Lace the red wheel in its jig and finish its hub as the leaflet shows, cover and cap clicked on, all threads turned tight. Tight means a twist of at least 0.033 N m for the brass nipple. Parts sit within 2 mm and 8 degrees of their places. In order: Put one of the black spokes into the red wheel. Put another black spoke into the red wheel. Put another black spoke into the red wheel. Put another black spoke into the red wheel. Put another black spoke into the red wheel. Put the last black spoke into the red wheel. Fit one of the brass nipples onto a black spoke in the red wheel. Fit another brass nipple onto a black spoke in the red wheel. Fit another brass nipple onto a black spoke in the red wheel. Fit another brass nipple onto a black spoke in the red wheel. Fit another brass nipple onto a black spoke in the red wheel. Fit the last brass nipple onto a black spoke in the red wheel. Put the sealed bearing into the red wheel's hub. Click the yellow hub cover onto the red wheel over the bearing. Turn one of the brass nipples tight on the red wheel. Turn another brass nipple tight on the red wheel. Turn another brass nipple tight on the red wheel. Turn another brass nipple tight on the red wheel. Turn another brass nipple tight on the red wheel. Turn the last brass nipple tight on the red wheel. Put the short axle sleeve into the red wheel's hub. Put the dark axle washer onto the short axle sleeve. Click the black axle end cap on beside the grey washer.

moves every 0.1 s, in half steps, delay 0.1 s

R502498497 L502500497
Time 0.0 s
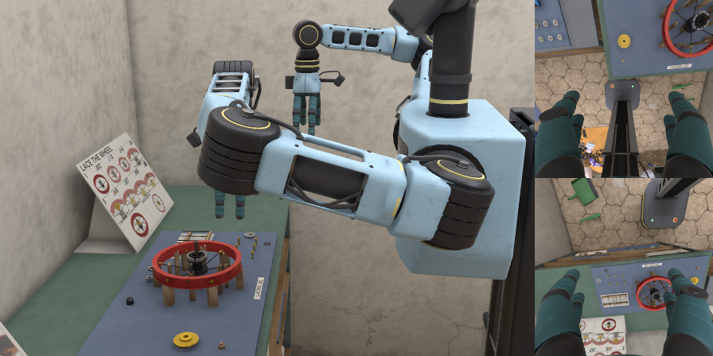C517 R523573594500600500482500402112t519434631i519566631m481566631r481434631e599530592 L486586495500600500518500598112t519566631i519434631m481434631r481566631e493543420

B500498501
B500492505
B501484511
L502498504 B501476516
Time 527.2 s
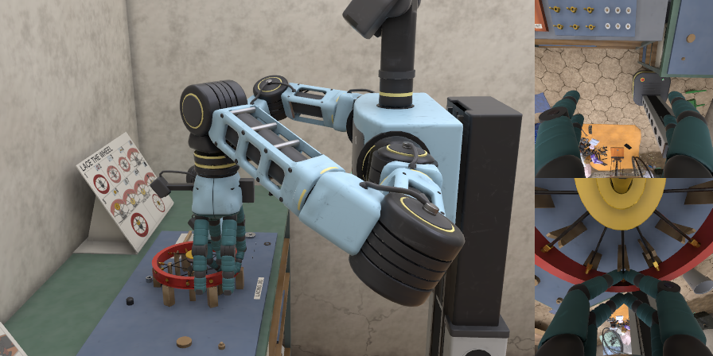C517 R475647548518597486556502583000t518492629i519507629m481505629r481495629e505558611 L484586430500600500507500600112t519566631i519434631m481434631r481566631e538561384

R510504514437476545500
R509506512438476546500
R509506512438478546500
R505506510449482541500
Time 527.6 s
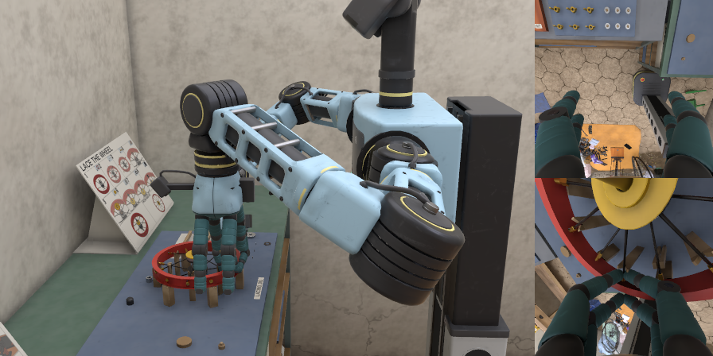C517 R476648549498587451537546581000t519492629i519507629m481505629r481495629e522565627 L484586430500600500507500600112t519566631i519434631m481434631r481566631e538561384

R504506509460486534500
R500504507475492522500
R502502504489496510500
R500498500505502496500
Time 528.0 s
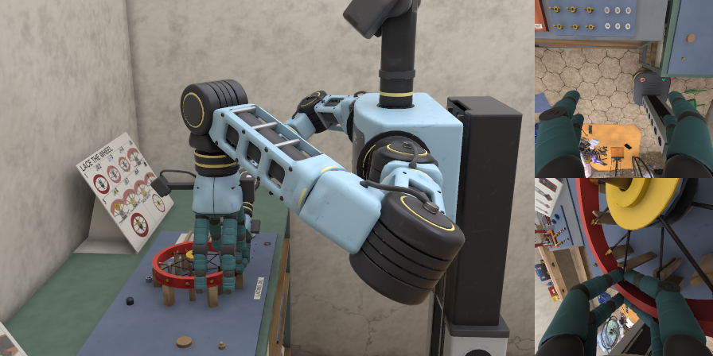C517 R477648550487569429517572568000t519492629i519507629m481505629r481495629e534573633 L485586430500600500507500600112t519566631i519434631m481434631r481566631e538561384

R499496497519508484500
R499494494529510476500e454462483
R499492494533512473500
R499494497526510481500
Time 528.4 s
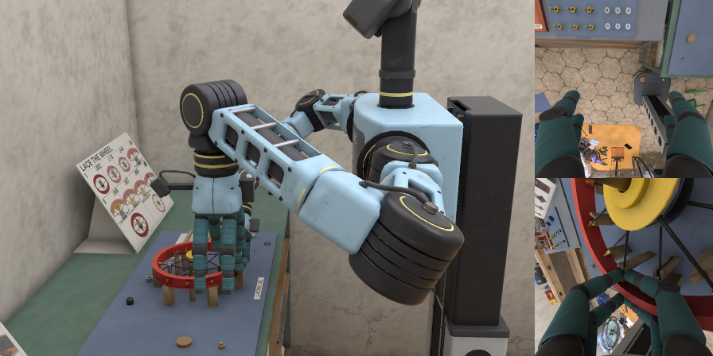C517 R476648550490576436524565573000t519492629i519507629m481505629r481495629e531570632 L484586430500600500507500600112t519566631i519434631m481434631r481566631e538561384

hold
hold
hold
hold
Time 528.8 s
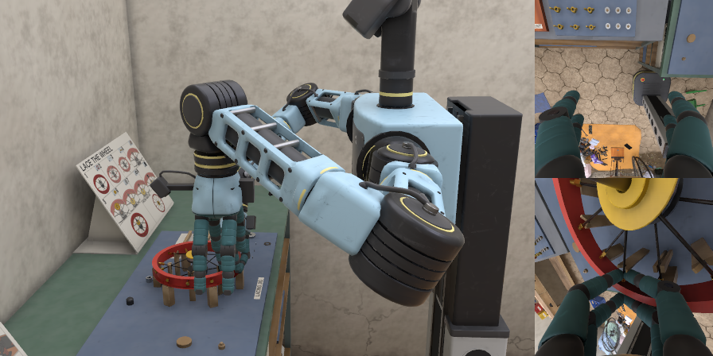C517 R476648549494583445533554578000t519492629i519507629m481505629r481495629e526566629 L484586430500600500507500600112t519566631i519434631m481434631r481566631e538561384

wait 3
R500498500
hold
hold
Rt500507497i500486493m500488494r500512494
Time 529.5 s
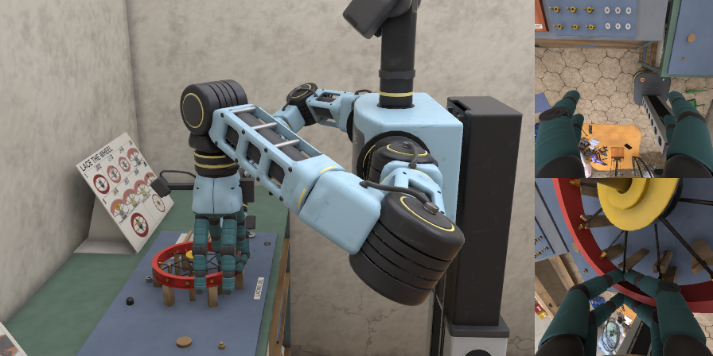C517 R476648549494583445532554578000t519492629i519507630m481505629r481495629e525566629 L484586430500600500507500600112t519566631i519434631m481434631r481566631e538561384

Rt500501500i500498499m500498499r500502499
R500496500504500498500t500499500i500501500m500501500r500499500
R500490500512504491500t500499500i500501500m500501500r500499500
R498486499528510477500
R495484492552520462500t500498500i500500499m500501500r500499500
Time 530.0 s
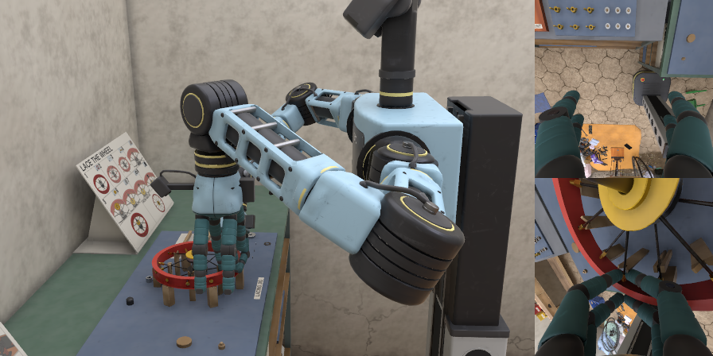C517 R476647550495585447534551579003t519491629i519510630m481507629r481493629e524565629 L484586430500600500507500600112t519566631i519434631m481434631r481566631e538561384

R490486486575528448500
R487492480593536438500i500502500m500503500r500497500
R484498476601538436500t500499501i500502501m500503501r500497501
R485504474603538437500t500499501m500503501r500497501
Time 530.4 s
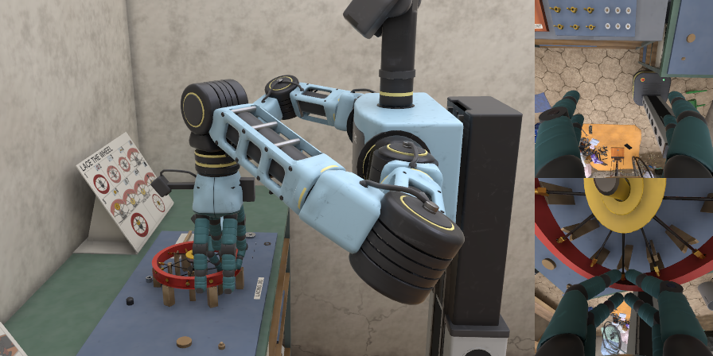C517 R475646549516597480554508584005t519489629i519510629m481508629r481492629e507558614 L484586430500600500507500600112t519566631i519434631m481434631r481566631e538561384

R490508478593534445500t500499501m500503501
R497510482577526456500i500501501m500502501r500498501
R503512488557518469500
R506510494538512481500r500497501
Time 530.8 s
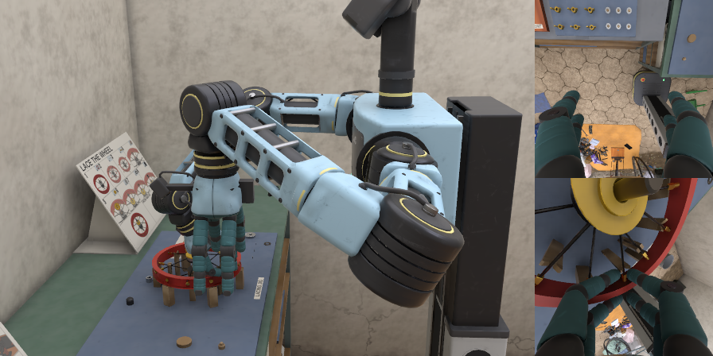C517 R473647546549583525561446558008t519488631i519512631m481512630r481490630e491563582 L484586429500600500507500600112t519566631i519434631m481434631r481566631e538561384

R506506499521506489500i500498500m500499500r500500501
R504502500510502495500t500502499i500495498m500495498r500504498
Rt500501500i500498500m500498500r500502500
Rt500501500i500497499m500497499r500503499
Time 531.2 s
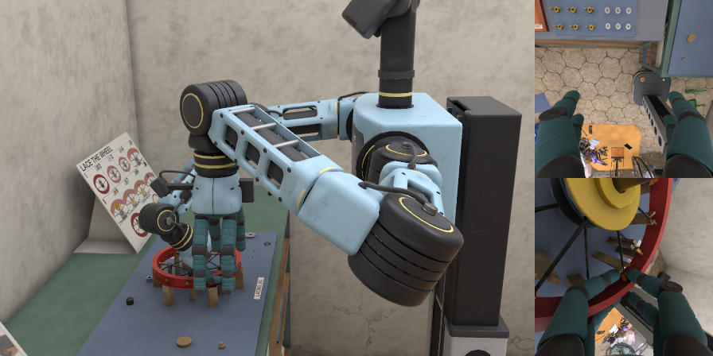C517 R473648546559573535558432544005t519489630i519510630m481510630r481490630e490570571 L484586430500600500507500600112t519566631i519434631m481434631r481566631e538561384

Rt500502500i500497499m500498499r500503499
Ri500496499m500497499
hold
Rr500502500
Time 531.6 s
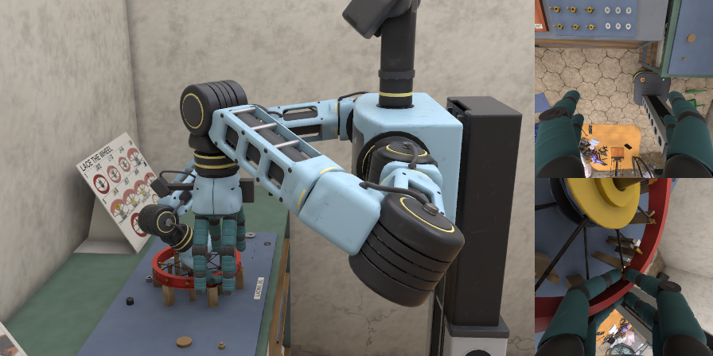C517 R473648545559573536558431544003t518490630i519509630m481508630r481492630e490570570 L484586430500600500507500600112t519566631i519434631m481434631r481566631e538561384

Ri500496499m500498500
Rt500502500
Rt500502499
hold
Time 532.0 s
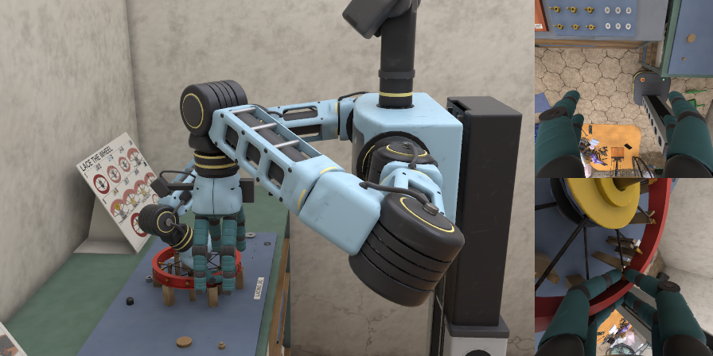C517 R473648545559573536558431544003t518490631i519509631m481507630r481493630e490570570 L484586430500600500507500600112t519566631i519434631m481434631r481566631e538561384

Rt500501500i500497499m500499500
Rr500501500
R503500502
R502502504i500498499m500501500r500500501
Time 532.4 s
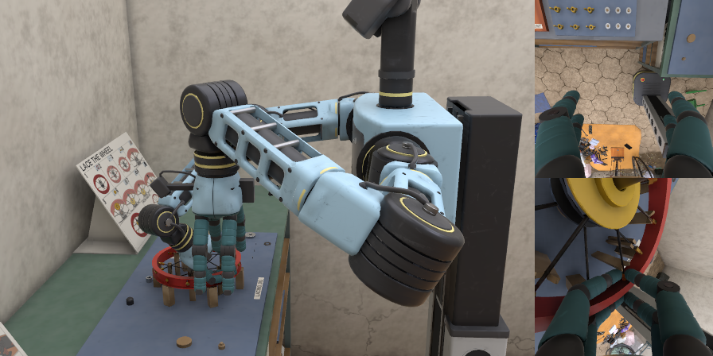C517 R473648545559573536558431544003t518490631i519509631m481507630r481493630e490570570 L484586430500600500507500600112t519566631i519434631m481434631r481566631e538561384

hold
Rt500500499r500499500
Ri500498500
Rt500499500
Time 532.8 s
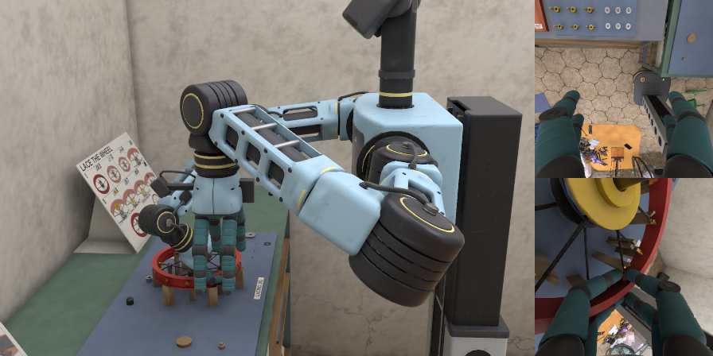C517 R473648546559573536558431544003t518490630i519509631m481508630r481492631e490570571 L484586430500600500507500600112t519566631i519434631m481434631r481566631e538561384

Rt500500501i500497499r500500499
Rt500503500i500494498m500496499r500504499
R503500502t500508497i500486494m500488495r500512495
Rt500514493i500478488m500480489r500520489
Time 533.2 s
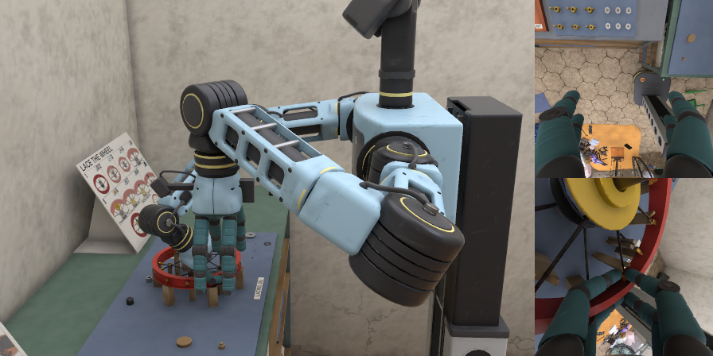C517 R473648546559573536558431544003t518490631i519509631m481508630r481492630e490570571 L484586430500600500507500600112t519566631i519434631m481434631r481566631e538561384

Rt500516491i500473483m500476485r500524485
Rt500514492i500475485m500479487r500521487
R502498504493498503500t500509496i500482491m500486493r500514493
R504496505485496509500t500506498i500488494m500491496r500509496
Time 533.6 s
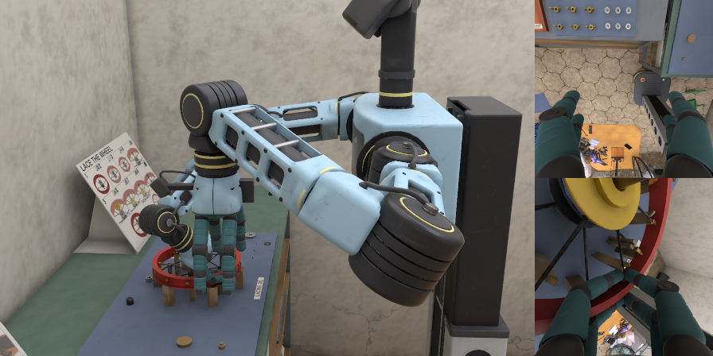C517 R474648546559573536558431544000t518493630i519507630m481505629r481495629e490570571 L484586430500600500507500600112t519566631i519434631m481434631r481566631e538561384

R506496506473492516500
R507494507463488522500t500508497i500485493m500488494r500512494e507454572 Le498500499
R508494510457486523500t500510495i500482490m500485492r500515492
R508494510455484526500t500512494i500479488m500482490r500518490
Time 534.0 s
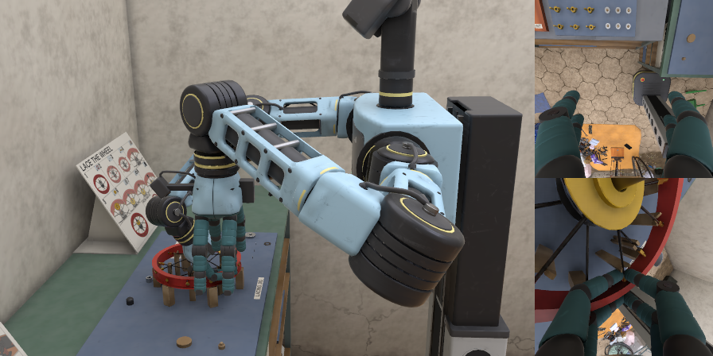C517 R474648546551581528561443555000t518492630i519508631m481506630r481494630e491564579 L484586430500600500507500600112t519566631i519434631m481434631r481566631e538561384

R508494510455484526500t500514493i500476486m500480488r500520488
R508494510454484528500t500515492i500475485m500477486r500523486
R508496510453484527500t500516492i500473484m500476485r500524485
R508496510454482528500
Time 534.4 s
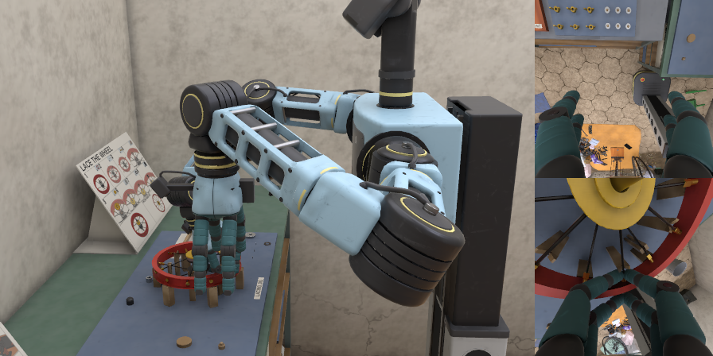C517 R475647547535593510562469572000t518492630i519507630m481505629r481495630e495558595 L484586430500600500507500600112t519566631i519434631m481434631r481566631e538561384

R508496510454482528500
R508498510456482529500
R508500510456484529500
R508500510456484529500
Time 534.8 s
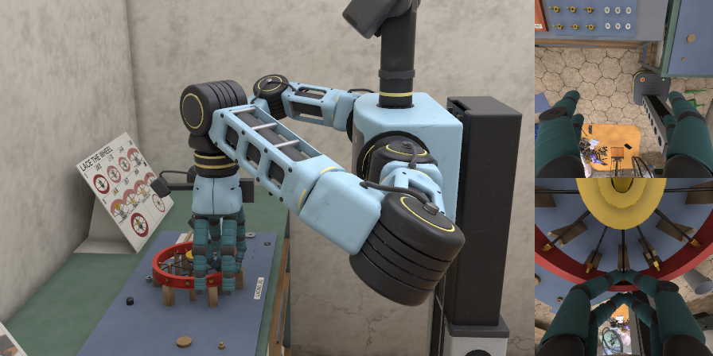C517 R475647548519597487556501583000t518493630i519507630m481505629r481495629e504558610 L484586430500600500507500600112t519566631i519434631m481434631r481566631e538561384

R508500510456484529500
R507502511458484530500
R507504511458484530500
R506504509458484530500
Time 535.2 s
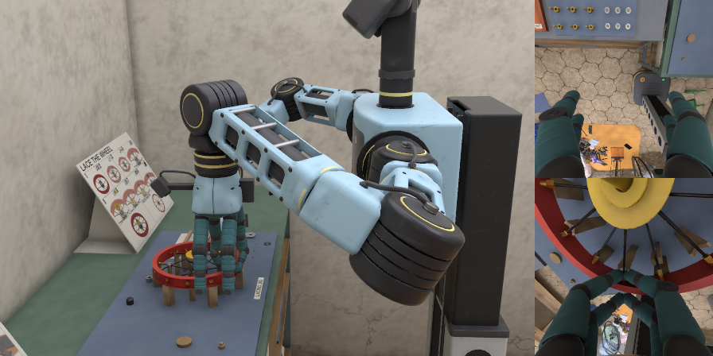C517 R476647549504593463545532584000t518492630i519507630m481505629r481495630e516562623 L484586430500600500507500600112t519566631i519434631m481434631r481566631e538561384

R505504508463486529500
R505504508471490524500
R503502507481494516500t500512494i500479488m500482490r500518490
Rt500509496i500484492m500487493r500513493
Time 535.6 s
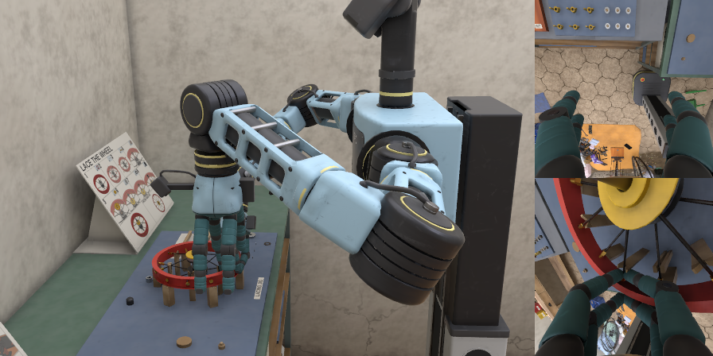C517 R476648550493582444530556577000t519492630i519507630m481505629r481495630e527567630 L484586430500600500507500600112t519566631i519434631m481434631r481566631e538561384

R502500501496498502500t500508497i500487494m500490495r500510495
Rt500507497i500488494m500491495
hold
hold
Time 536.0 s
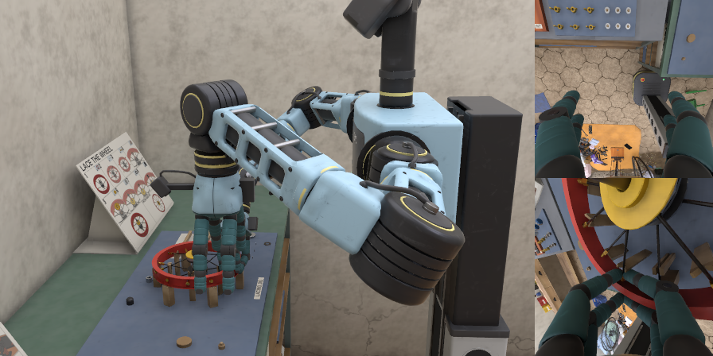C517 R476648550491579440527560575000t519491631i519507630m481506630r481494630e529569631 L484586430500600500507500600112t519566631i519434631m481434631r481566631e538561384

hold
hold
R501498498
hold
hold
Ri500489495m500490496r500510496
Rt500503499i500495498m500496498r500504498
Rt500499500i500501500m500501500r500499500
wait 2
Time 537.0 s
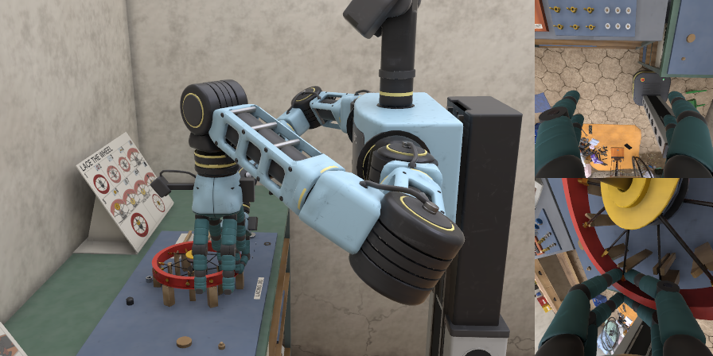C517 R476648550491579440527560575003t519490631i519509631m481507630r481493630e529568631 L484586430500600500507500600112t519566631i519434631m481434631r481566631e538561384

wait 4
Ri500498499
hold
R503498499
R502498497506502494500i500498499
R500496496518506486500e466476483
R499496494527508479500
R497496493531510477500i500497499
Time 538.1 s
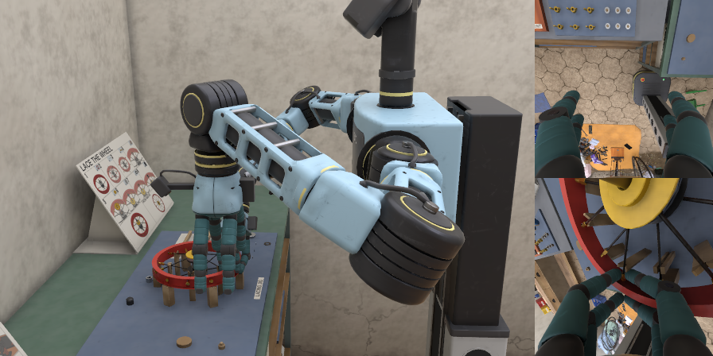C517 R476648549493582443530556577003t519490631i519509630m481508630r481493630e527567630 L484586430500600500507500600112t519566631i519434631m481434631r481566631e538561384

R499496494525510483500
hold
hold
R502498501t500501500i500499500m500500501r500500501
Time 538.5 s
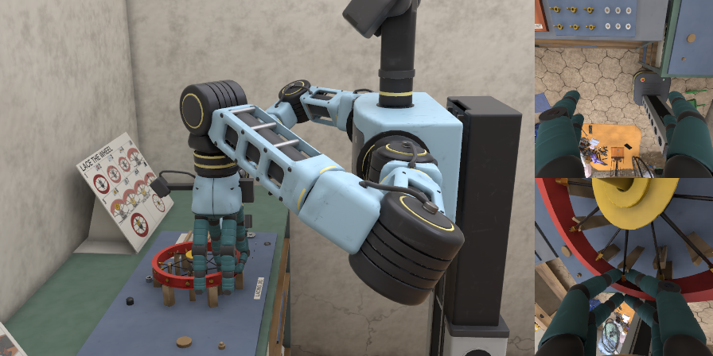C517 R476648549500589455540541582003t519490631i519509630m481508630r481493630e520563626 L484586430500600500507500600112t519566631i519434631m481434631r481566631e538561384

Rt500504500i500501500m500498501r500503501
hold
Rt499500500i500499500r500502500
Rt500506497i500487495m500489495r500511495
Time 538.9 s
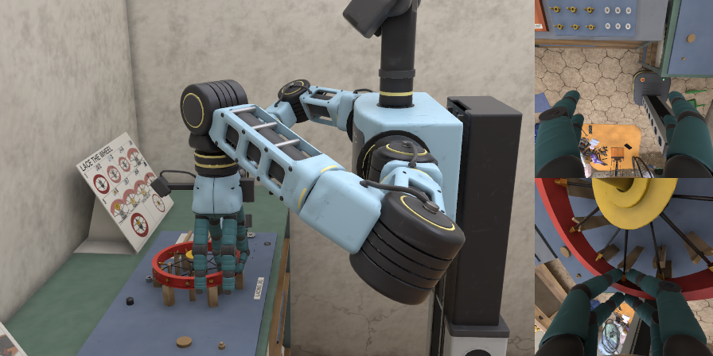C517 R476647549500590456540540582003t519492631i519511631m481507631r481493631e520563626 L484586430500600500507500600112t519566631i519434631m481434631r481566631e538561384

Rt500512493i500477488m500479488r500520488
Rt500517490i500472483m500474482r500526482
R502500501496498502500i500474484m500475484r500525483
R503500502490496508500i500474484m500475484
